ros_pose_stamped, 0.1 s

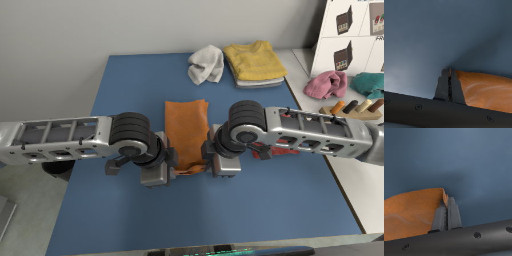R 310 -69 77, 4 24 -97, -100 1 -4, 3. L 301 33 76, 3 -23 -97, 100 -2 4, 3. Base. Head -5 55. Camera 111 -6 545, 57 -5 -82, -9 -100 0
right_pose: {position: {x: 0.3098, y: -0.0686, z: 0.0774}, orientation: {x: -0.700, y: 0.703, z: 0.072, w: 0.101}}
right_gripper: {position: 0.0029}
left_pose: {position: {x: 0.3006, y: 0.0327, z: 0.0760}, orientation: {x: 0.710, y: 0.694, z: -0.068, w: 0.095}}
left_gripper: {position: 0.0031}
base: {forward: 0.0000, left: 0.0000, turn_left: 0.000}
head: {pan: -0.088, tilt: 0.959}

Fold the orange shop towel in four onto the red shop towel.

right_pose: {position: {x: 0.3152, y: -0.0688, z: 0.1071}, orientation: {x: -0.700, y: 0.704, z: 0.071, w: 0.100}}
right_gripper: {position: 0.0018}
left_pose: {position: {x: 0.3086, y: 0.0335, z: 0.1049}, orientation: {x: 0.710, y: 0.695, z: -0.067, w: 0.094}}
left_gripper: {position: 0.0034}
base: {forward: -0.0002, left: 0.0000, turn_left: 0.000}
